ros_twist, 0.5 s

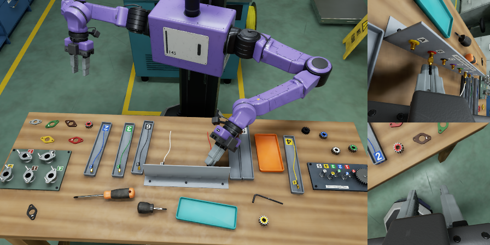R 419 -330 153, 37 0 -93, 0 -100 0, 38. L 575 251 40, 77 -31 -55, 22 -68 70, 3. Base. Camera 1128 357 950, -59 -22 -78, -34 94 0

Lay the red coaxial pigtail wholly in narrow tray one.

right_twist: {linear: {x: 0.000, y: 0.000, z: 0.000}, angular: {x: 0.00, y: 0.00, z: 0.00}}
right_gripper: {position: 0.038}
left_twist: {linear: {x: -0.007, y: -0.001, z: 0.005}, angular: {x: 0.00, y: 0.01, z: 0.00}}
left_gripper: {position: 0.000}
cmd_vel: {linear: {x: 0.000, y: 0.000}, angular: {z: 0.000}}
